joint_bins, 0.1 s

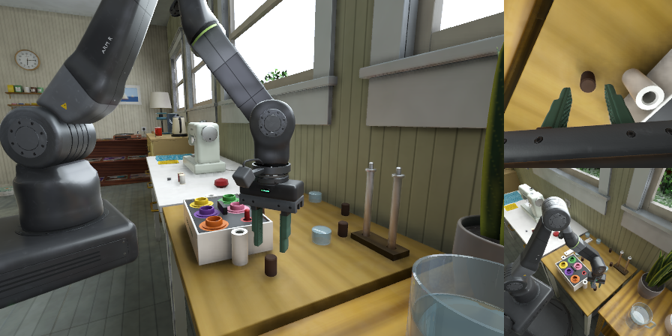R joints 43 45 98 0 37 -63, 341 -351 69, 0 0 -100, -33 94 0, 43. Torso joints 450. Base. Camera 13 -668 298, 65 73 -19, 74 -67 -1

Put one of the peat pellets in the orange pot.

128 132 128 128 124 128 99 128 128 128 128
